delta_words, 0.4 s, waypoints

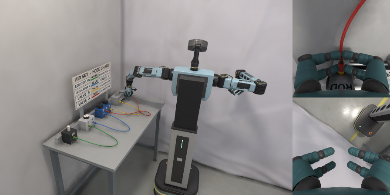R 881 732 1725, 0 100 0, -97 0 -24, 26, tips 19 -21 109, 19 22 109, -19 21 109, -19 -21 109. L -156 943 2027, -2 100 1, -37 0 -93, 0, tips 19 8 107, 19 -8 106, -19 -11 107, -19 11 107. Base. Camera 971, 2 42 91, 100 -4 0

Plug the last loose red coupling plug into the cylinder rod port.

R left 3 up 1 away 2 tipaway 0 open 1t500499500i500500500m500500500r500500500 L right 3 down 1 near 2 tipaway 0 open 1t500487489i500518482m500518483r500481482 B500500500
